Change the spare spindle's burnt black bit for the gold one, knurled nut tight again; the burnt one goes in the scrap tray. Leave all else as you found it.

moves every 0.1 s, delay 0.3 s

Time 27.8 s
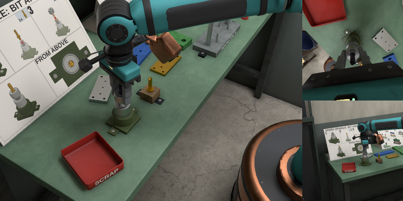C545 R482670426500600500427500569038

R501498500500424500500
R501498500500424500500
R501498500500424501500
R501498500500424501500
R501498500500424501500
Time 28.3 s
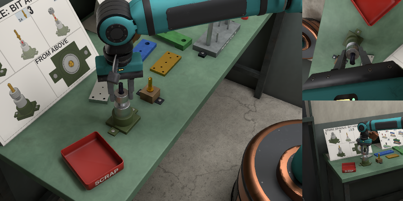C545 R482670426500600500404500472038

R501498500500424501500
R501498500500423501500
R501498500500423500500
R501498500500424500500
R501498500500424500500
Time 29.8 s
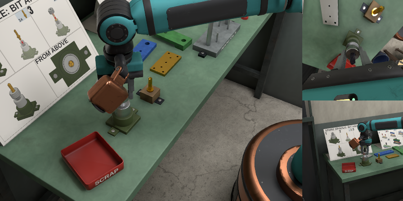C545 R482670426500600500596500528038

R501494500500427500500
R501494500500447500500
R501494500500469500500
hold
hold
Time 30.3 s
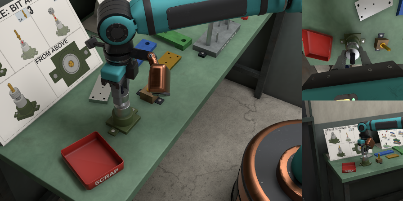C545 R482670426500600500526500596038

hold
hold
R501495500500524500515
R501495500500547500500
R501498499500566500500
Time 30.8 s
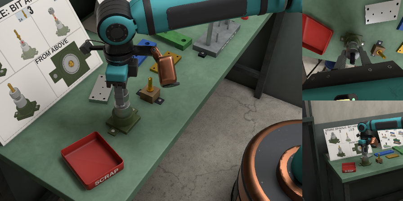C545 R482670426500600500508500600038

R501501499500573500500
R502501499500575500500
R502500500500576500500
R502499500500576501500
R501499500500576501500
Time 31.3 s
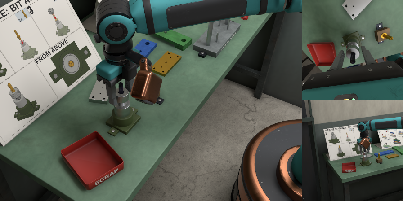C545 R482669426500600500570500572053

R501500499500576501500
R501500499500576501500
R501500499500576501500
R502499500500576501500
R502498500500576501500
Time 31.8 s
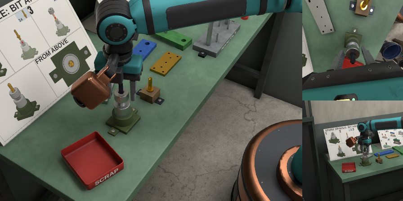C545 R482669426500600500597500476053

R502498500500576500500
R501498499500576500500
R501499499500576500500
R501499500501576500500
R501499500501576500500
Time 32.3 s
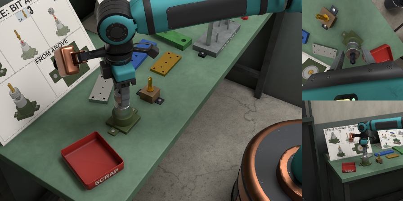C545 R482670426500600500527500404053

R501499500501576500500
R501499499500576500500
R502498499500576500500
R502498499500576500500
R502498500500576500500
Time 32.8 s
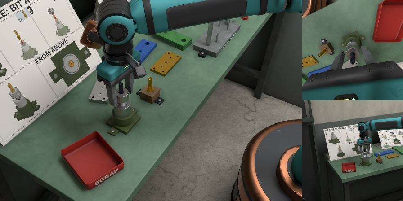C545 R482670426500600500430500428053

R501499500500576499500
R501499500500576499500
R501499500500576499500
R501499499500576500500
R501498499500572500500
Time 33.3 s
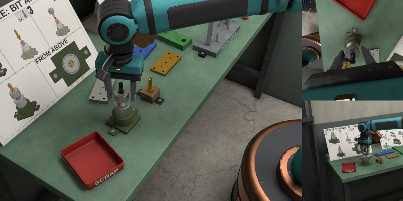C545 R482670426499600500403499524053

R501498499500553500500
hold
R501499500499513500500
R502499500499504500460
R502499500500501500460
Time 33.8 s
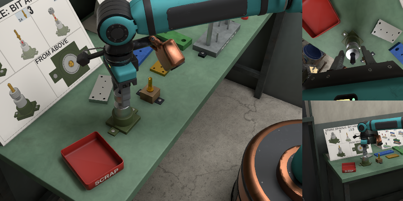C545 R482670426500600500461499592053

R502498500500500500460
R501498500500500500490
R501498500500496500490
R501498500500477500490
R501498500500454500500
R501498500500436500500
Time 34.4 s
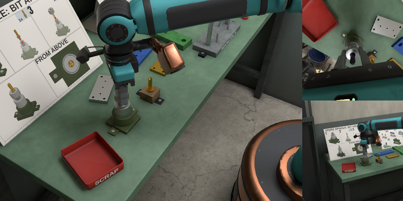C545 R482670426500600500468500595037

R501498500500428500500
R501498500500426500500
R501498500500425500500
R501498500500424500500
R501498500500424500500
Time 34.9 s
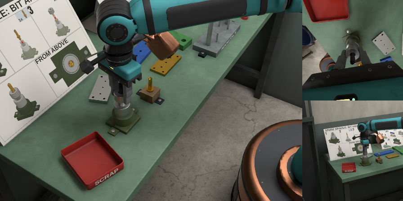C545 R482670426500600500421500561037

R501498500500424501500
R501498500500424501500
R501498500500424501500
R501498500500424501500
R501498500500424501500
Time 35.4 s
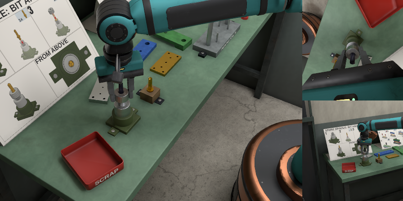C545 R482670426500600500407500463037

R501498500500424500500
R501498500500424500500
R501498500500424500500
R501498500500423500500
R501497500500423500500
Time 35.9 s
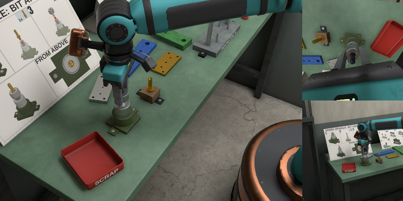C545 R482669426500600500486500401037

R501497500500424500500
R501497500500424500500
R501496500500424500500
R501496500500424500500
R501496500500424500500
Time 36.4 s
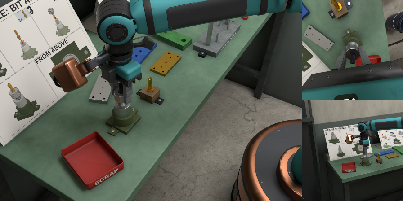C545 R482669426500600500579500439037

R501495500500424500500
R501495500500424500500
R501495500500424500500
R501494500500424500500
R501494500500428500500
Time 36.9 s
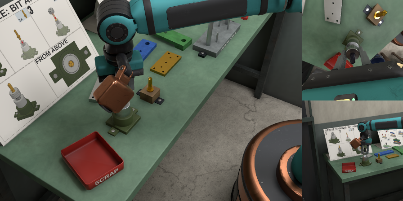C545 R482669426500600500593500538037

R501494500500447500500
R501494500500469500500
hold
hold
hold
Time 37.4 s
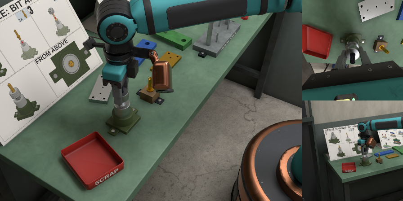C545 R482669426500600500520500598037

hold
R501495500500523500515
R501495500500546500500
R501495500500564500500
R501496500500572500500
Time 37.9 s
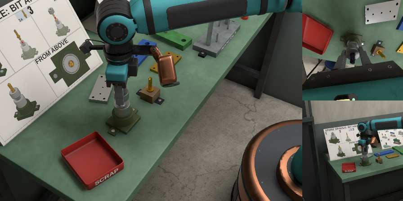C545 R482669426500600500508500600037

R501496500500574500500
R501496500500575500500
R501499499500575500500
R502501499500575500500
R502500499500574501500
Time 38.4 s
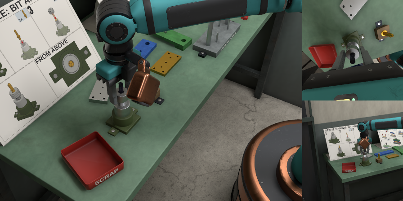C545 R482669426500600500575500566052

R502500500500574501500
R501499500500574501500
R501499500500574501500
R501499499500574501500
R502499499500573500500
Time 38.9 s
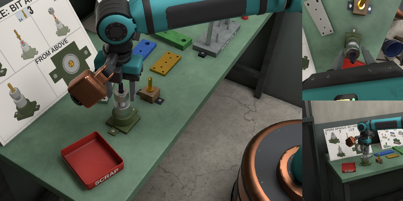C545 R482669426500600500595500470052

R502498499500573500500
R501498500500574500500
R501498500501574500500
R501499500501574500500
R501499499501574500500
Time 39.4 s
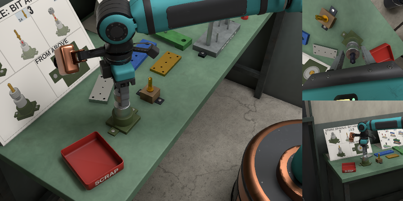C545 R482669426500600499525499403052

R501499499500574500500
R501498499500574500500
R502498500500574500500
R502499500500574500500
R502499500500574499500
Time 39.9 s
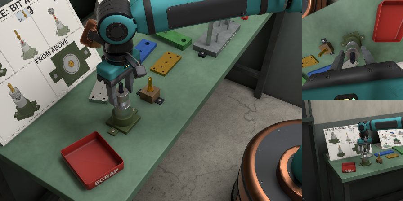C545 R482669426500600500431500428052

R501499500500573499500
R501499499500570499500
R501499499500551500500
R501498499500529500500
R501498500500512500500
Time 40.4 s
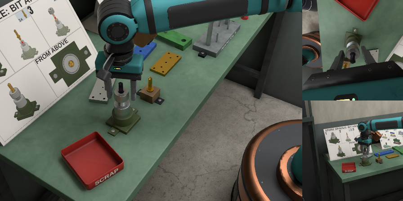C545 R482669426500600500402500521052

R501498500500504500460
R501499500500501500460
R502499500500500500460
R501499500500500500490
R501499500500496500490
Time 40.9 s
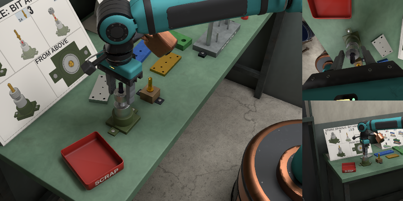C545 R482669426500600500421500562049

R501499500500477500490
R501499500500454500500
R501498500500437500500
R501498500500429500500
R501498500500426500500
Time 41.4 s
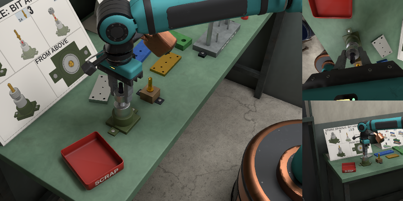C545 R482669426500600500418500557037

R501499500500425500500
R501498500500424500500
R501498500500424500500
R501499500500424500500
R501499500500424500500
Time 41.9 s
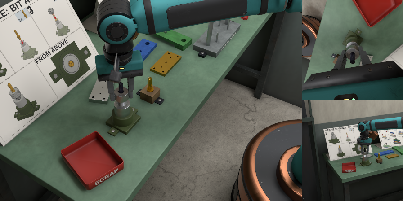C545 R482669426500600500405500468037

R501498500500424500500
R501498500500424500500
R501498500500424501500
R501497500500424501500
R501497500500424501500
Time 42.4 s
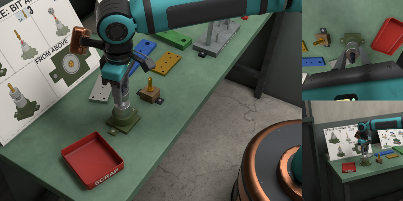C545 R482669426500600500480500402037

R501497500500424501500
R501496500500424501500
R501496500500424500500
R501496500500424500500
R501495500500424500500
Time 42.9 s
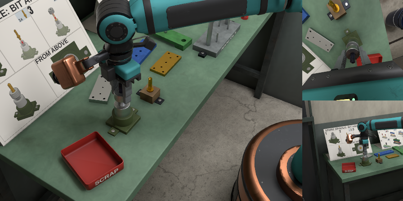C545 R482669426500600500575500434037

R501495500500424500500
R501495500500428500500
R501495500500448500500
R501495500500470500500
hold
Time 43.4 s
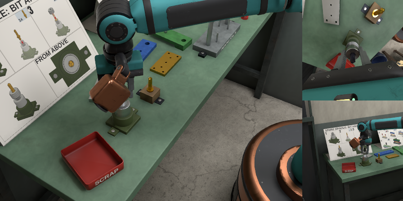C545 R482669426500600500595500532037

hold
hold
hold
R502490499500508500500
R502481499500516500500
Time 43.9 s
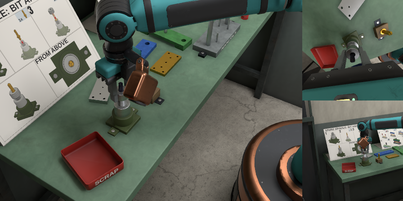C545 R482668427500600500571500570037

R502470499500523500500
R501462500500526501500
R498458500500526501500
R494459500500526501500
R484466500500526500500
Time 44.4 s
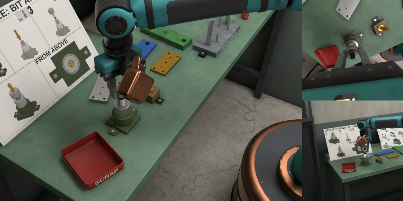C545 R482664426500600500579500561037

R475474500500527500500
R467486500500527500500
R463497500500527500500
R463508500500526500500
R466517500500526501500
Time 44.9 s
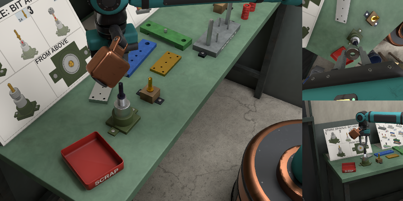C545 R477650426500600500596500528037

R471525500500526501500
R477530500500527501500
R483534500500527501500
R489538500500527500500
R494540500500526500500
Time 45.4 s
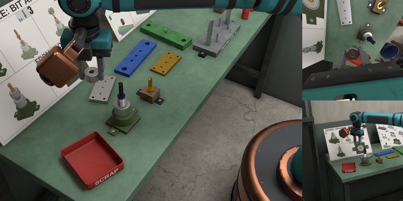C545 R463653426500600500600500492037

R498540500500526500500
R499540500500526501500
R500540500500527501500
R501541499500527501500
R501540499500526500500
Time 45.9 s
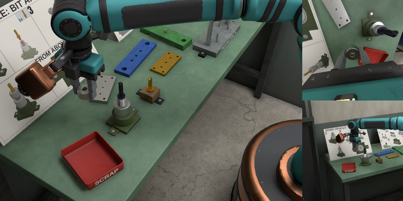C545 R458669426501600500590499456037

R502537499500524500500
R502533500500520500500
R502525500501514501500
R502518500
R501510500
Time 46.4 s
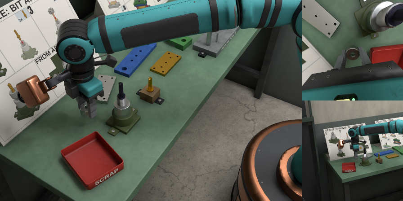C545 R458685426500600500568500427037

R501504500500501500500
hold
hold
R501500500500500500520
hold
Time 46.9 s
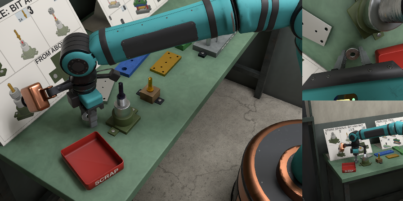C545 R458693426500600500559500419037

hold
R501498499
R501496499500500501500
R500490499499504507500
R498481499498507513500
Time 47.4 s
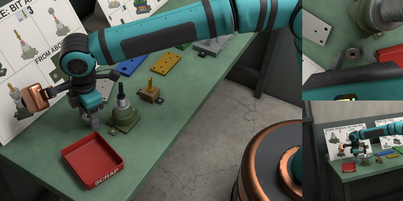C545 R458693426500600500559500419057

R498466499497510518500
R498452499497511520500
R503440499496512520500
R509432500495512520489
R520431500494512520500
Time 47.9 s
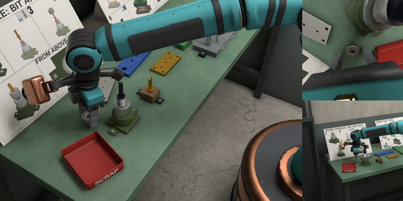C545 R457689426490599499554504416057

R530435500493512521500
R540443499493511521500
R547453499492511520500
R547467500492510520500
R543481500491510520493
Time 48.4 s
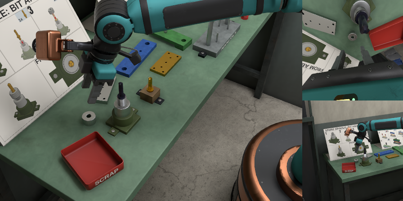C545 R461665426463593496537510408046

R532499499490510520500
R521514499490509519500
R511524499491508516500
R504526499493506513500
R501522499
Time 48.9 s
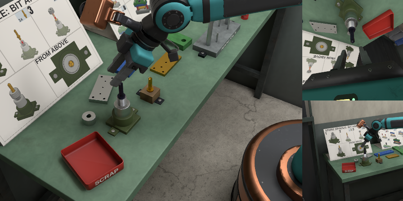C545 R478652426438578493520507402039

R500516500
R500509500499500502500
R501504500
hold
hold
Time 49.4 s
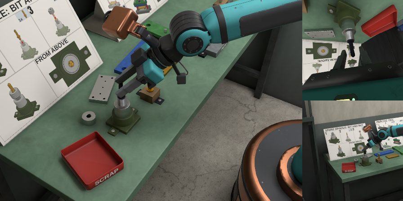C545 R480661426426566491512500401039

hold
R501499500500500500461
hold
hold
hold
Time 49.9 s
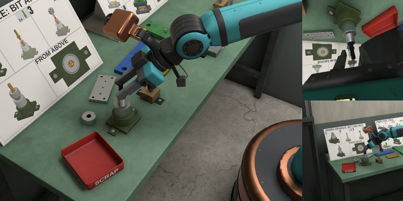C545 R480663426425566491512500401039

R501498500
R501494500
R501488500
R502480500
R501475499500500499500
R500472497501499493500
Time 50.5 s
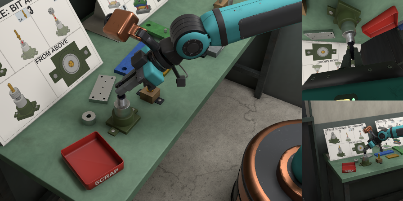C545 R479663426425566491512500401011

R499472492502498486500
R494479482503497480500
R488488471503496477500
R481498461503496476500
R477506455503496476500
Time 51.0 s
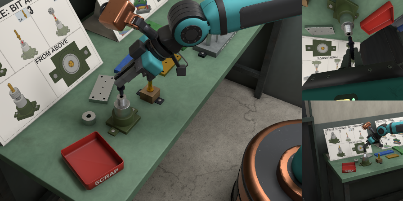C545 R479654425429570491513500401011

R475515452504496476500
R476522452504496477500
R477530455504496477500
R480536458505496477500
R483540464505496476500
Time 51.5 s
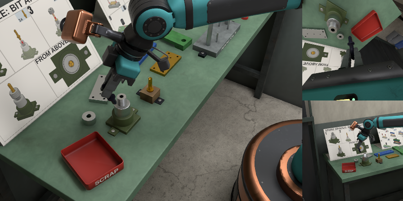C545 R472653411456589492518500402011

R487542469505496476500
R491538476505496476500
R496531483505496477500
R500521488506496477500
R502513493506496478500
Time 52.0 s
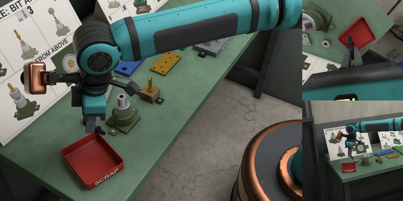C545 R464668395487599497524500403011

R502506496505498484500
R502502498503499490500
hold
hold
R501499500
